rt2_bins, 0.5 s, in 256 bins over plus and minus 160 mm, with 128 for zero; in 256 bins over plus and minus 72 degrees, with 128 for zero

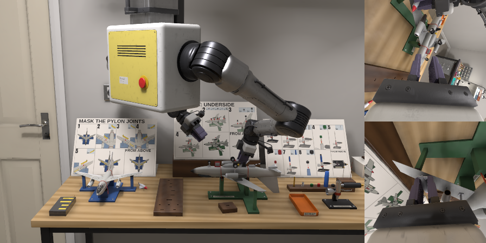R 495 -31 126, 1 37 -93, -67 -69 -28, 13. L 351 89 240, 20 -74 -65, -28 -68 68, 21. Base. Camera -791 -967 643, 68 70 -21, 72 -69 0

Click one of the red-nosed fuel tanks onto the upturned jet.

0 128 128 120 128 128 128 254 128 128 128 128 128 128 198 128 128 128
